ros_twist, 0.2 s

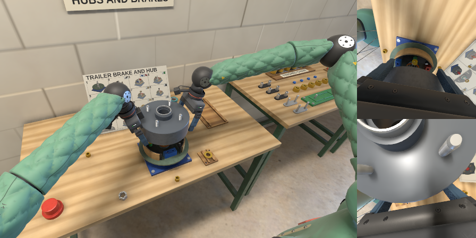R 687 141 175, -2 30 -95, 100 6 0, 110. L 674 344 175, 2 -31 -95, 100 6 0, 110. Base. Camera 98 456 757, 68 -33 -66, -39 -92 6

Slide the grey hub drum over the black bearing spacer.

right_twist: {linear: {x: 0.004, y: -0.005, z: -0.127}, angular: {x: 0.00, y: 0.00, z: 0.00}}
right_gripper: {position: 0.110}
left_twist: {linear: {x: 0.000, y: -0.004, z: -0.119}, angular: {x: 0.00, y: 0.00, z: 0.00}}
left_gripper: {position: 0.110}
cmd_vel: {linear: {x: 0.000, y: 0.000}, angular: {z: 0.00}}
